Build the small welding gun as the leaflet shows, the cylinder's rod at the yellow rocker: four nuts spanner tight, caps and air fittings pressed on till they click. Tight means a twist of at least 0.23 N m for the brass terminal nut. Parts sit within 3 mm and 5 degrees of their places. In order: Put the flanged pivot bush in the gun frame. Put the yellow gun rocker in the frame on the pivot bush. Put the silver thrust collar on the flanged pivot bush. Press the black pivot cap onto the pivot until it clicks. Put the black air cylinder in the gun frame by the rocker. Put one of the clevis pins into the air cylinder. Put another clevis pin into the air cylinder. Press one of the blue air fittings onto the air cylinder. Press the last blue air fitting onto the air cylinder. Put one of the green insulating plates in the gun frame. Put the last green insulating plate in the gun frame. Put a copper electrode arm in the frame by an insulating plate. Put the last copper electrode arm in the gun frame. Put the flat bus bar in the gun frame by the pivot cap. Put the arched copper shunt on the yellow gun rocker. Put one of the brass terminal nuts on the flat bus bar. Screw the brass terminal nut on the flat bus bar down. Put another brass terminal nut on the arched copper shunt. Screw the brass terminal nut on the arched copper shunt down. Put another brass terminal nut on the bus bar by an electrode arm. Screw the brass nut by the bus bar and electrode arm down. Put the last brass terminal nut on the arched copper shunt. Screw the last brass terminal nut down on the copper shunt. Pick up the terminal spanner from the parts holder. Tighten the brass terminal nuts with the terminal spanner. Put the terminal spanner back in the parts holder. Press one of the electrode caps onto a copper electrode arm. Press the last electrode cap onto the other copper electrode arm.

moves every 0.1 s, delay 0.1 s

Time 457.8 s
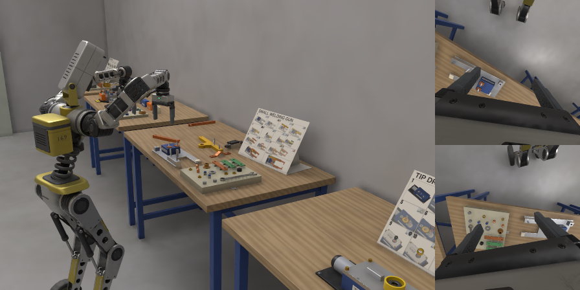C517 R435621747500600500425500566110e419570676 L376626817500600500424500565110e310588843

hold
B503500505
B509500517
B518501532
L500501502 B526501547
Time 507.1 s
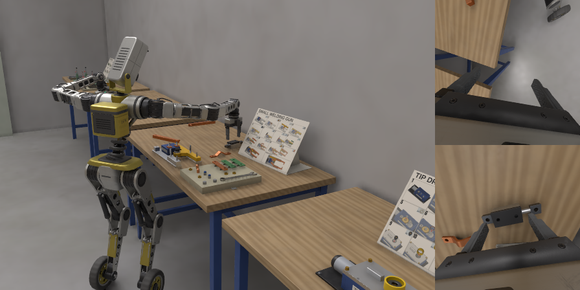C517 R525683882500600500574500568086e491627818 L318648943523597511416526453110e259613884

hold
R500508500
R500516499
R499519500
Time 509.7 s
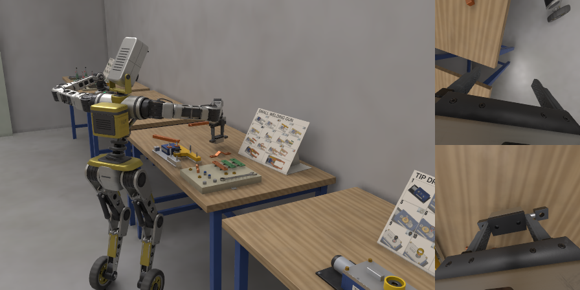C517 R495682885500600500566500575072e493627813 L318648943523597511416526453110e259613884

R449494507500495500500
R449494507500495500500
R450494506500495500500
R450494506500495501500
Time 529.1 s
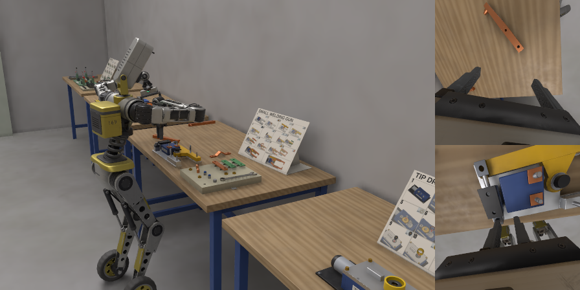C517 R419672846500600501551501414027e477625798 L393648948526597498403526501110e312613926

R543497468
R544499468
R544500467
R543501467500501499500
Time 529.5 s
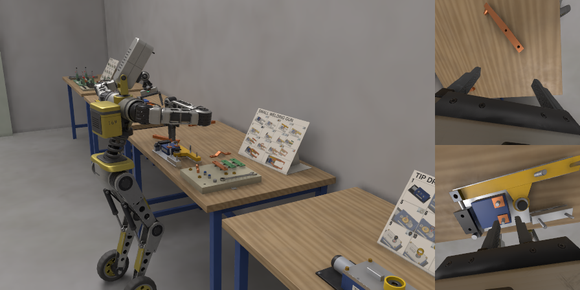C517 R439671832500600500550500414032e483624771 L393648948526597498403526501110e312613926

R541501465
R539502463
R537503461
R534503458499501500500
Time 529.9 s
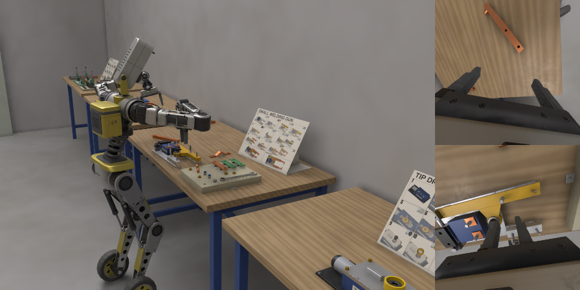C517 R457672816500600501550500413032e478623744 L393648948526597498403526501110e312613926

R531503456
R529504454
R525505452
R521505451
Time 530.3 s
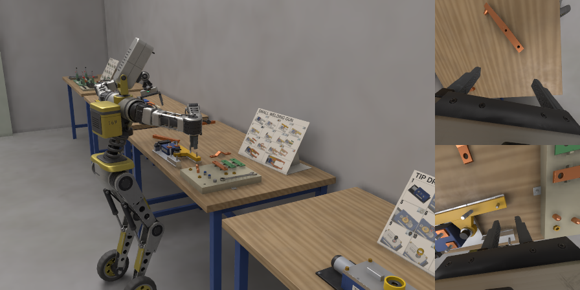C517 R471674796500600500549500413032e466620722 L393649948526597498403526501110e312613926

R519505449500501500500
R518505449
R517505449e462491472
R518505449
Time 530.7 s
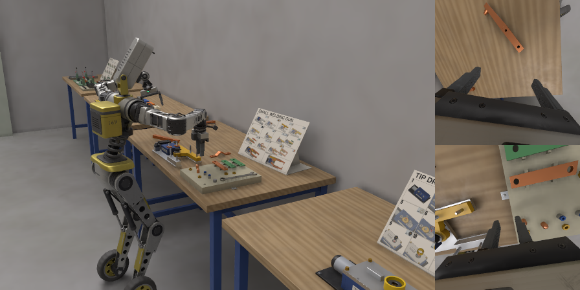C517 R479676773500600500548500412032e448615706 L393648948526597498403526501110e312613926

R518505449
R517505448499501500500
R517505449
R517505449e481498493
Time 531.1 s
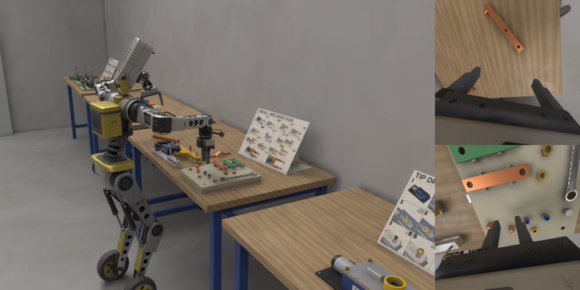C517 R487678751500600500547500412032e435611700 L393648948526597498403526501110e312613926

R518505449e484500494
R517505450e490498497
R516505454e494500498
R514503461499501499500
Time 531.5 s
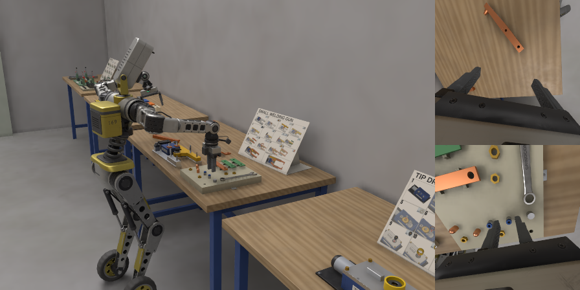C517 R495680728500600500547500412032e431612698 L393649948526597498403526501110e312613926

R508502477
hold
R500500500500500500500
hold
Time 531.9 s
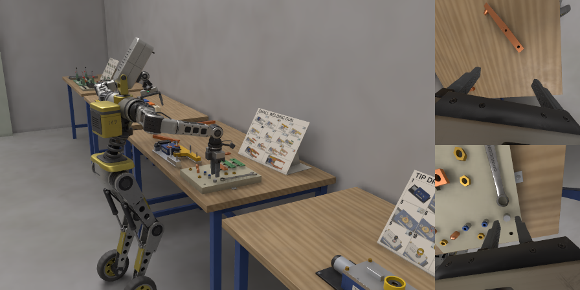C517 R498681720500600500546500411032e430611698 L393649948526597498403526501110e312613926

hold
R500507500
R499515500
R499519500
